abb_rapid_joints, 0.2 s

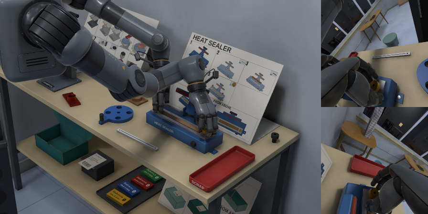R joints 43 0 -42 46 4 -104 134, 593 -118 74, 0 0 -100, -7 -100 0, 36, tips 17 20 123, 26 73 125, 6 73 125, -13 40 66. L joints 53 46 -75 83 109 -56 -81, 507 101 73, 2 0 -100, 36 93 0, 36, tips 17 -20 124, 26 -73 125, 6 -73 125, -13 -40 67. Torso joints 777. Base. Camera -170 -1378 1001, 37 79 -50, 91 -41 2
T_ROB_R: MoveAbsJ [43.0,0.0,-42.4,45.8,4.4,-103.6,134.3], vmax, fine, tool0;
T_ROB_R: g_MoveTo 36.0;
T_ROB_R: Set_thumb [16.9,20.3,123.3];
T_ROB_R: Set_index [25.9,72.9,124.9];
T_ROB_R: Set_middle [5.6,72.7,124.8];
T_ROB_R: Set_ring [-13.1,40.1,66.2];
T_ROB_L: MoveAbsJ [53.5,45.6,-75.2,83.2,109.1,-55.7,-80.6], vmax, fine, tool0;
T_ROB_L: g_MoveTo 36.3;
T_ROB_L: Set_thumb [16.5,-20.0,123.6];
T_ROB_L: Set_index [25.9,-72.8,124.7];
T_ROB_L: Set_middle [5.6,-72.7,124.8];
T_ROB_L: Set_ring [-13.1,-40.3,66.7];
Set_torso [777.1];
Set_base [0.0,0.0,0.0];

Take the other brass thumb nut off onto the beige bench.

T_ROB_R: MoveAbsJ [48.1,-2.5,-41.4,37.5,10.5,-105.3,143.8], vmax, fine, tool0;
T_ROB_R: Set_thumb [16.9,19.7,123.5];
T_ROB_R: Set_index [26.3,72.5,124.5];
T_ROB_R: Set_middle [5.6,72.4,124.9];
T_ROB_R: Set_ring [-13.4,40.8,65.6];
T_ROB_L: MoveAbsJ [55.4,41.6,-74.8,77.8,110.5,-64.7,-91.0], vmax, fine, tool0;
T_ROB_L: g_MoveTo 36.7;
T_ROB_L: Set_thumb [17.3,-19.4,123.6];
T_ROB_L: Set_index [26.3,-72.0,124.7];
T_ROB_L: Set_ring [-13.1,-40.2,66.8];
